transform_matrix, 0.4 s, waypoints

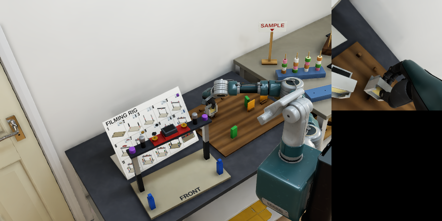R 649 -325 845, 0 -21 -98, 97 -22 4, 14, tips 15 32 124, 24 61 125, 7 62 125, -10 40 60, -21 40 54. Base. Camera -286 852 2085, 57 -52 -64, -73 -67 -11
matrix: 0.223 0.975 -0.004 0.649 0.953 -0.219 -0.211 -0.325 -0.207 0.044 -0.977 0.845; gripper: 0.014; thumb: 0.015 0.032 0.124; index: 0.024 0.061 0.125; middle: 0.007 0.062 0.125; ring: -0.010 0.040 0.060; little: -0.021 0.040 0.054
base: 0.000 0.000 0.000

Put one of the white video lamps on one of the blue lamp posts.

matrix: 0.113 0.993 0.023 0.628 0.971 -0.105 -0.214 -0.310 -0.210 0.046 -0.977 0.887; gripper: 0.000; thumb: 0.018 0.059 0.113; index: 0.022 0.048 0.120; middle: 0.006 0.049 0.120; ring: -0.010 0.041 0.057; little: -0.021 0.040 0.053
